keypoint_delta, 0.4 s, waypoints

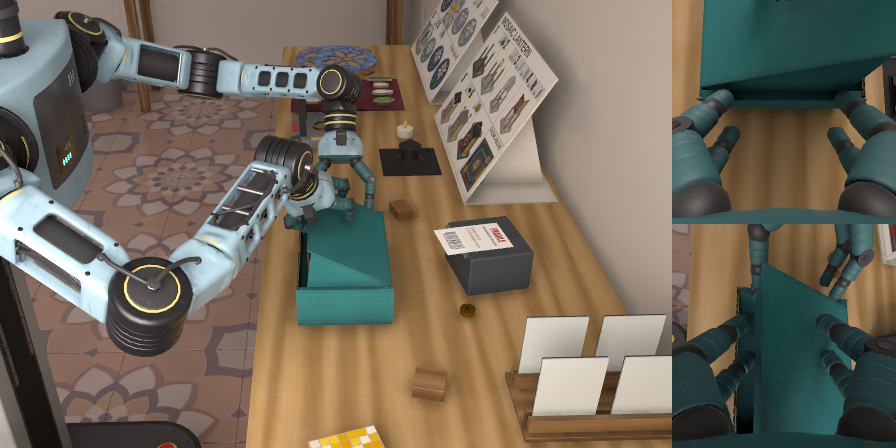R -26 655 1081, 23 75 61, 95 -30 0, 53, tips 18 -35 131, 19 35 131, -19 42 131, -19 -35 131. L 5 694 1169, 1 82 -57, -100 0 -1, 84, tips 19 50 131, 19 -50 131, -19 -50 131, -19 50 131. Base. Camera 766, 0 53 85, 100 1 0

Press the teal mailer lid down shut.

R483516499468493501465521501t500500500i500500500m500487500r500505499 L499507497506502501497502502t500501500i500501500m500500500r500500500 B500500500
